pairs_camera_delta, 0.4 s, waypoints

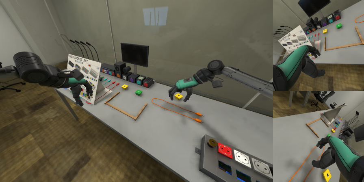R 243 44 526, 0 79 61, -96 -18 23, 55, tips 15 12 125, 24 81 126, 7 82 126, -10 40 66, -21 39 60. L -243 35 432, 1 80 60, -9 60 -80, 55, tips 15 -12 125, 24 -82 125, 6 -82 125, -10 -40 66, -21 -39 60. Base. Head 5 29. Camera 1281, -1 -79 -61

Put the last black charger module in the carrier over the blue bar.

R: position x=+0 y=+0 z=+0 thumb thumb_x=+0 thumb_y=+0 thumb_z=+0 index index_x=+0 index_y=+0 index_z=+0 middle middle_x=+0 middle_y=+0 middle_z=+0 ring ring_x=+0 ring_y=+0 ring_z=+0 little little_x=+0 little_y=+0 little_z=+0 | L: position x=+0 y=+0 z=+0 grip=+1 thumb thumb_x=+0 thumb_y=+0 thumb_z=+0 index index_x=+0 index_y=-1 index_z=+0 middle middle_x=+0 middle_y=+0 middle_z=+0 ring ring_x=+0 ring_y=+0 ring_z=+0 little little_x=+0 little_y=+0 little_z=-1 | base forward=+72 left=+106 turn_left=+1.6
